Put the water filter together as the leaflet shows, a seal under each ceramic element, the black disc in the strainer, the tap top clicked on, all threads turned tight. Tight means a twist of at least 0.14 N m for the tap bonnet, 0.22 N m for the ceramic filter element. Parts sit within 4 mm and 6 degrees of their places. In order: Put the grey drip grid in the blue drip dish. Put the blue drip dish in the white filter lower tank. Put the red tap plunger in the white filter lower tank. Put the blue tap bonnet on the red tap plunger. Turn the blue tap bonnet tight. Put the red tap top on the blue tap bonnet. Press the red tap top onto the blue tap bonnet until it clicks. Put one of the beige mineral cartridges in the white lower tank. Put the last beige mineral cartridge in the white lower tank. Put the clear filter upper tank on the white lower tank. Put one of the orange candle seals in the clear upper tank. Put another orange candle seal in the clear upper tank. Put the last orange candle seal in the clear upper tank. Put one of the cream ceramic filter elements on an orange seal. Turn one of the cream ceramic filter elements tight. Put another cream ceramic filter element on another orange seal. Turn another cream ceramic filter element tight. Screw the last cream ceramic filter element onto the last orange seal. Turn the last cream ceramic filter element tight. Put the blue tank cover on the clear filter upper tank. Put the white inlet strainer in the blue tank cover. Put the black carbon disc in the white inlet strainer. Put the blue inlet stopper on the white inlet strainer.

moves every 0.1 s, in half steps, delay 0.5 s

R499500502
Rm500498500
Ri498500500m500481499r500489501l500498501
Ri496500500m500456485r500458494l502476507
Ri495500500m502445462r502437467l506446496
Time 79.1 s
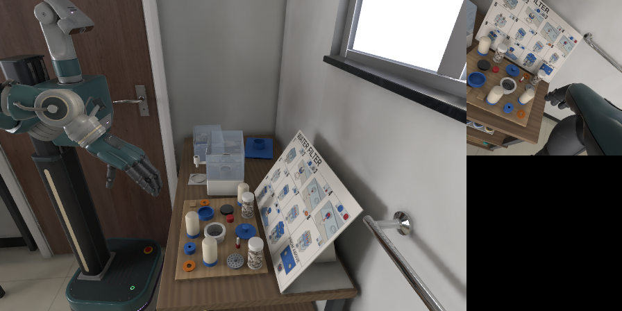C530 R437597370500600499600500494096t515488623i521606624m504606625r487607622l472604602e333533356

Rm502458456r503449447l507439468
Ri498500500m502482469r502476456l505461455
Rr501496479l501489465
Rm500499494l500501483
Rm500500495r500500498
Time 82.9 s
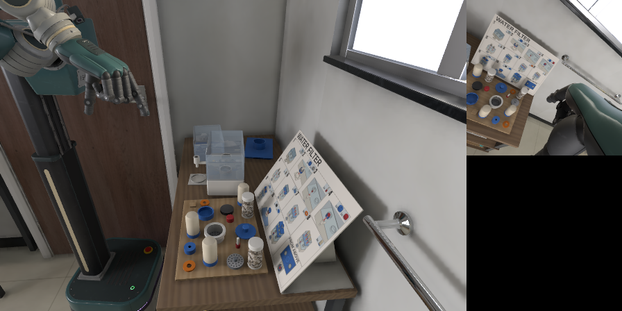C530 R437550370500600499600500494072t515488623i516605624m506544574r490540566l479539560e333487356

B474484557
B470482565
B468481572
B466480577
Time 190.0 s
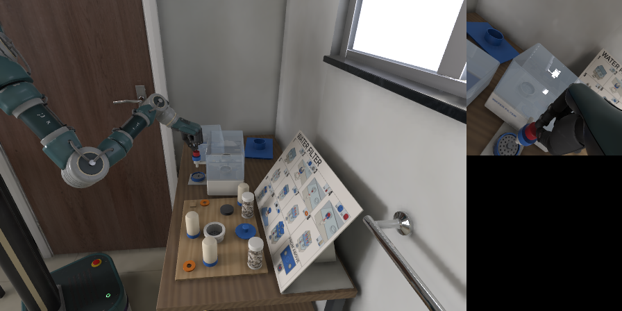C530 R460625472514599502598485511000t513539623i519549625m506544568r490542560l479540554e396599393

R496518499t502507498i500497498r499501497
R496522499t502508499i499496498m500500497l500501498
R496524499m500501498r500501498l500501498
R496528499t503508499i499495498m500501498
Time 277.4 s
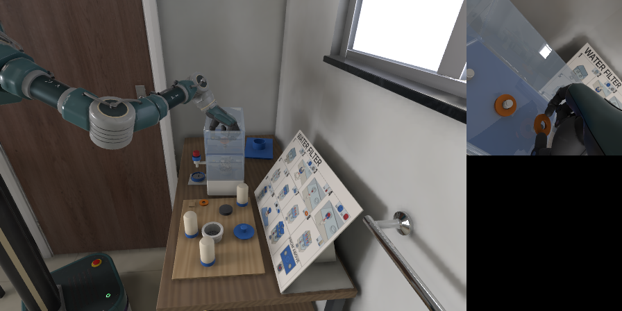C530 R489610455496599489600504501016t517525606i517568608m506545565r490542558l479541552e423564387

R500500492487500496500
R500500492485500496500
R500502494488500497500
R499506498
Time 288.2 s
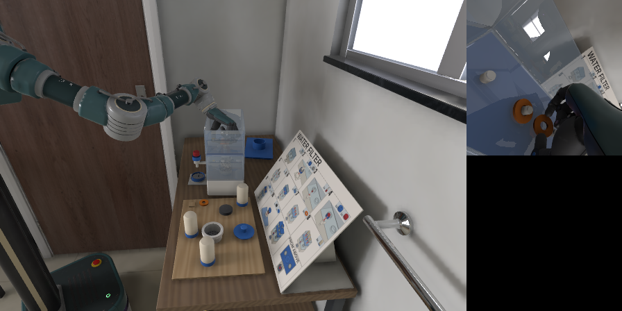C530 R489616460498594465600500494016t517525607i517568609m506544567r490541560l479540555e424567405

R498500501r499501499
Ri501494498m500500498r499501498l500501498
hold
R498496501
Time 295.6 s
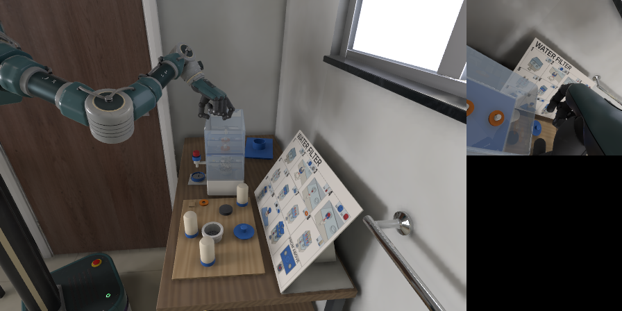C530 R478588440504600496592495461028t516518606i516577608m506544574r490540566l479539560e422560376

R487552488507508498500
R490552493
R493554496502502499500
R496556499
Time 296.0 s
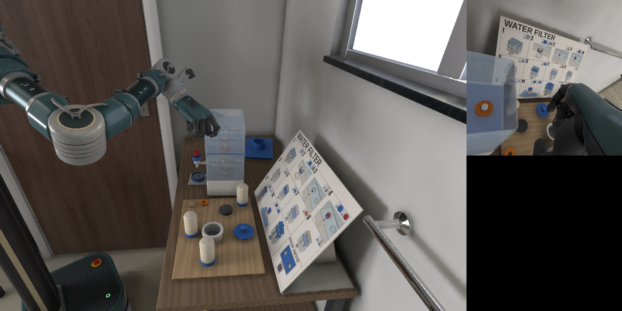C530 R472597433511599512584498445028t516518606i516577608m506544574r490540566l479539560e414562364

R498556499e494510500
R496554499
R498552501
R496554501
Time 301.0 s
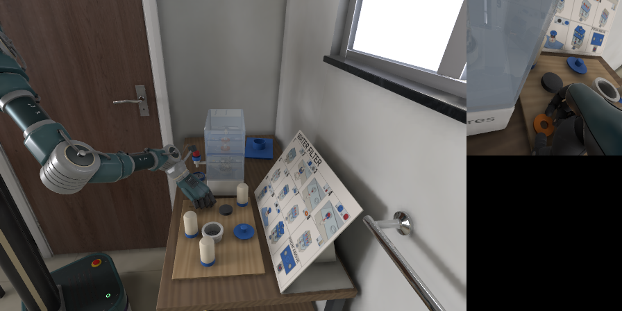C530 R470661430513598516581499442017t517524607i517568608m506544574r490540565l479539559e402584371

Rm500500497r500501497l500501498
Rm500500497
hold
Rm500501498r500501498l500501499
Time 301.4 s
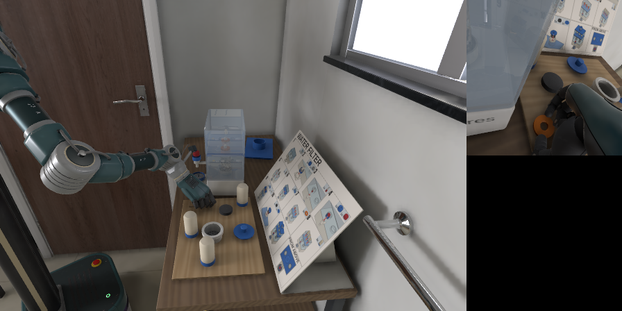C530 R470662430513598516581499442016t517524606i518567608m506544570r490540561l479539555e402584371

hold
hold
R498492499
R498486501
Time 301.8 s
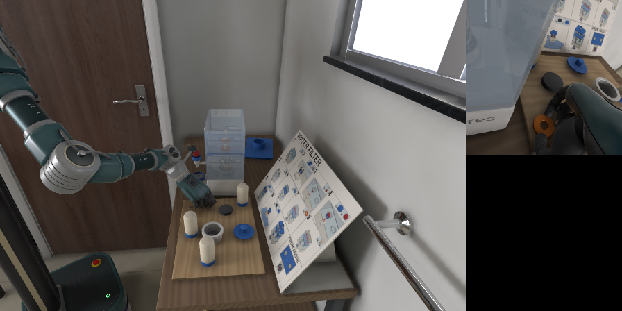C530 R470662430513598516581499442016t517525606i518567608m506544566r490541559l479540553e402584371

R498478501
R498470501
R498448499
R498424499
R498396499
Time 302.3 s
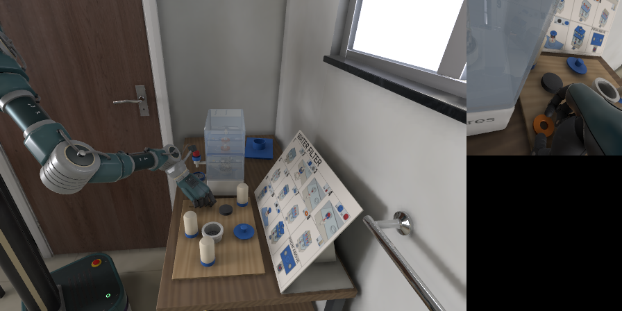C530 R470660431513598516581499442016t518525607i518567608m506545565r490541557l478541553e403584371

R498378501e523448471
R499368502e525442472
R499366502
R499366504
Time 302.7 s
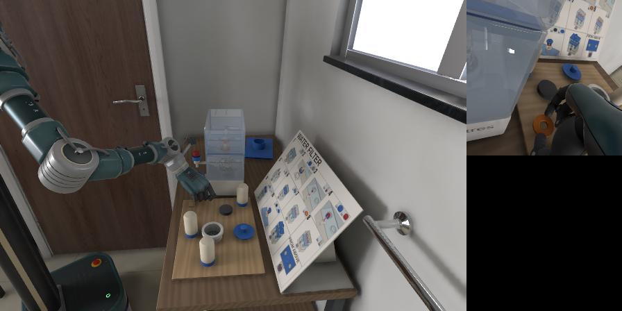C530 R470650430513598516581499442016t518525607i518567608m506545565r490541557l478541553e404580367

R500366508500496500500
R506370523500488500500
R511378541499478502500e532468520
R520394566499466502500
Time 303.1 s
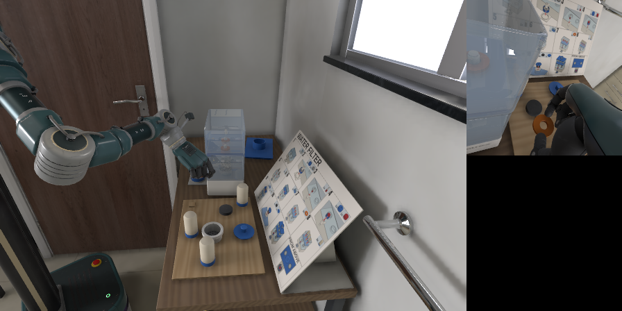C530 R470623431513598516581499441016t518525607i518567608m506545565r490541557l478541553e408569362

R529410588500456500500
R534428604500446500500
R536442613500442500500
R539458617502438499500
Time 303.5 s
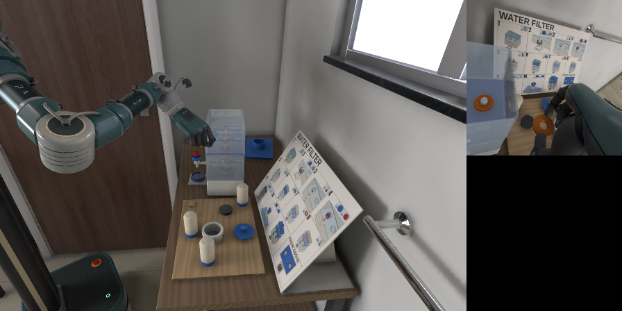C530 R472594437511598517587499451016t518525607i518567608m506545565r490541557l478541553e414562363

R540472622502436499500
R540488622502436499500
R538508619501440498500
R528550589501454498500
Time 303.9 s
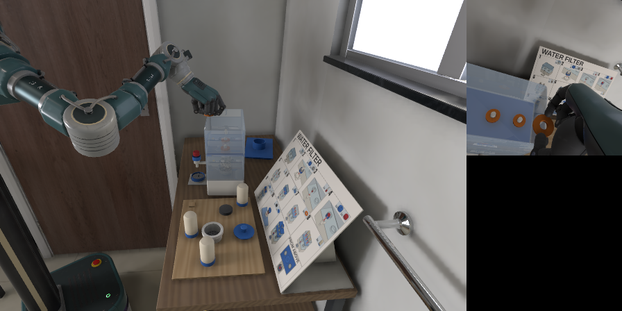C530 R479581456503598519599500483016t518525607i518567608m506545565r490541557l478541553e422561378

R514586552502472499500e494522534
R505596518
R499582502502498499500
R496572499
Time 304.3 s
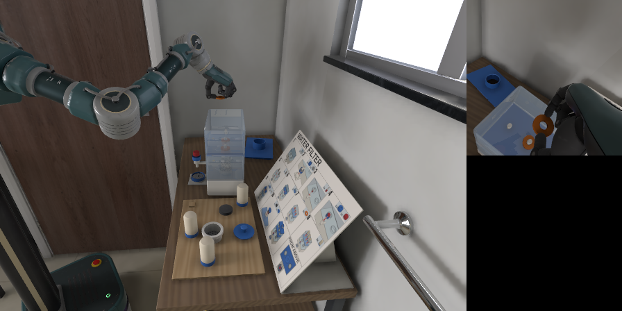C530 R488579484493598518594501533016t518525607i518567608m506545565r490541557l478541553e427559398

R496562501
R496558501
R496556499
R496546499
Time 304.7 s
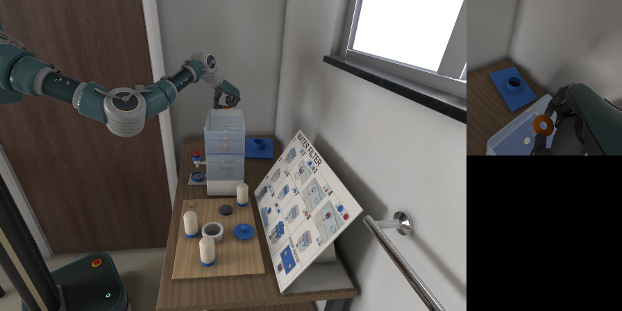C530 R490597488491598519591501541016t518525607i518567608m506545565r490541557l478541553e425564402

R496534499
R498518499
hold
hold
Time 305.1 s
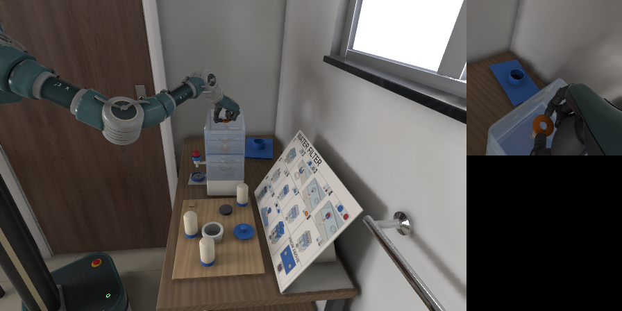C530 R489609488491598519591501541016t518525607i518567608m506545565r490541557l478541553e423570402

hold
R496498499
R496500499
R496502499
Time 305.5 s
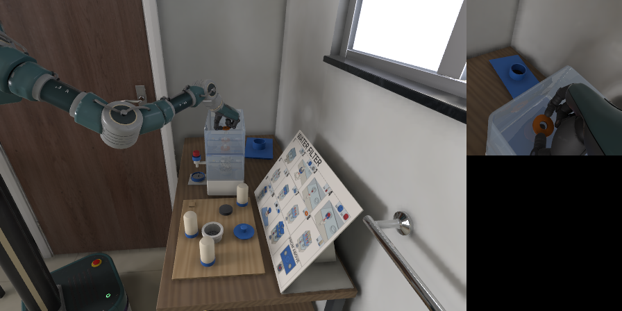C530 R490613488491598519591500541016t518525607i518567608m506545565r490541557l478541553e422571402

R496502499
R496504499
R498504499
R498504501
R496504501
R496506501
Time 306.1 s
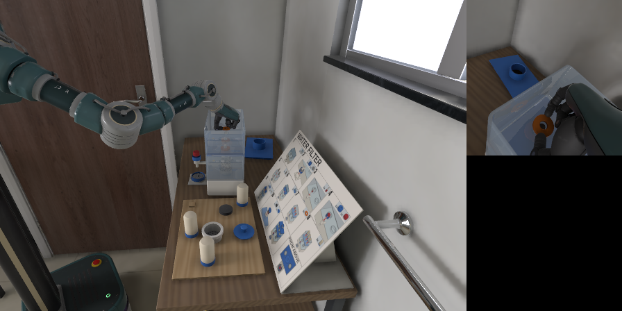C530 R489613488491598519591500541016t518525607i518567608m506545565r490541557l478541553e422572402

R498506499
R498508501
R496510501
R496508501
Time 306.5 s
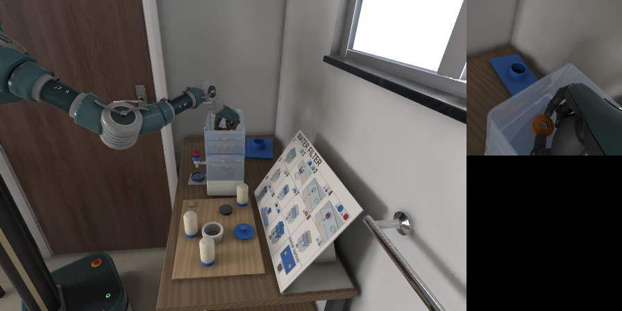C530 R489615488491598519591500541016t518525607i518567608m506545565r490541557l478541553e421572402

hold
hold
hold
R496498499500498500500t500501499i500497499
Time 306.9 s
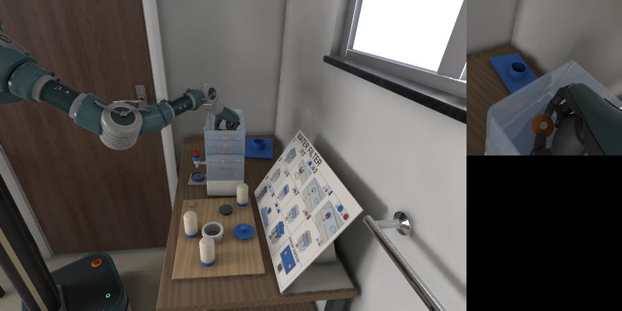C530 R490617488491598519591500541017t518524607i518567608m506545565r490541557l478541553e421573402

R496498499500496500500t500501500i500499500
R498498499t500499500i500501500
Rt500498500i500502500
Rt500497500i500503500
R496496501t499496500i499505500m500500501r500500501l500500501
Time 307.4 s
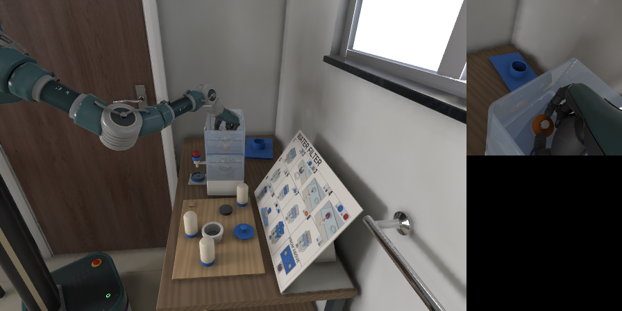C530 R489617488491598519591500541017t518524607i518567608m506545565r490541557l478541553e421573402

R498486501500502500500m500499505r500498503
R498472501t499499499i499503499m500500506r500499506l501497503
R498460501500502500500m500500506l501498504
R498450499m500499504r500500504
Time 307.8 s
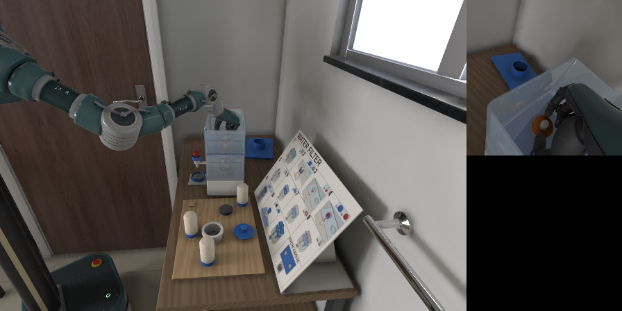C530 R490617488491598519591500542021t518522607i517570608m506545565r490541557l478541553e421573402

R498434499m500499503l500500502e516472496
R496420499r500500502l500500502
R496412501m500500501
R496416501l500500502
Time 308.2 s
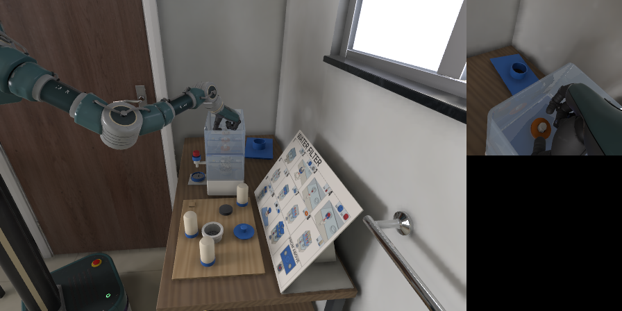C530 R490613488491598519591501541024t517520606i516574608m506544571r490540563l479539556e422571402

R500426492r500500501
R503440482
R503462476
R502482480
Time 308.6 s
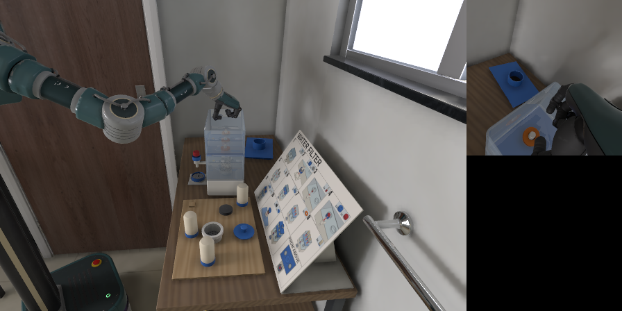C530 R490597488491598519591500541024t517520606i516574607m506543574r490540565l479539558e425565401

R500492487
hold
hold
hold
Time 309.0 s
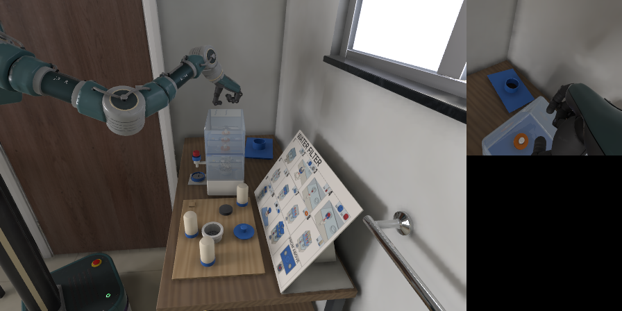C530 R490585485491598519591501541024t517520606i516574607m506543574r490540566l479539560e427561400

hold
hold
Rt500499504i500503506m500500504
Rt502490513i501513515m499505523
Rt500479517i503524516m498528544
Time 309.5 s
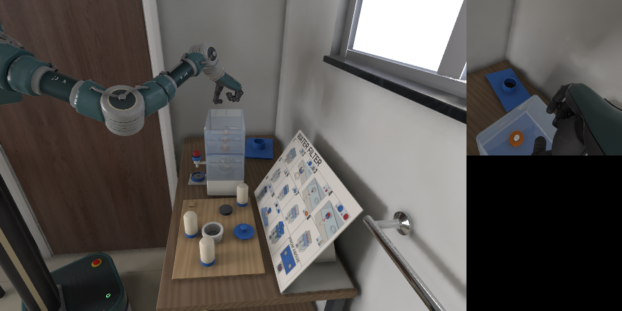C530 R491584484491598519591501541024t517520606i516574607m506543574r490540566l479539560e427560399

Rt500472512i505525509m499552544
Rt500478504i505514503m501555526
Rt499489500i505504501m502534507
Rt498495499i503503499m501517500
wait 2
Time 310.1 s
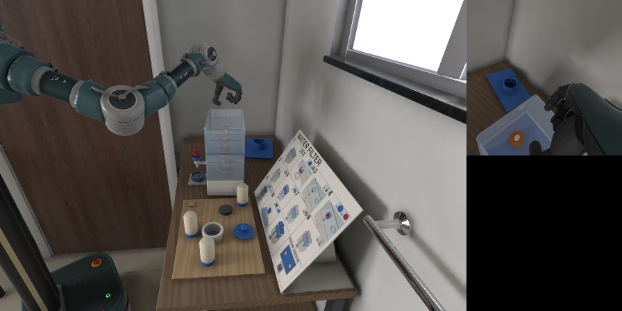C530 R491584484491598519591501541055t518505622i518594624m504557610r490540566l479539560e427560399

R498498499
hold
hold
R500496485499498498500t500510502i500498500m501495500
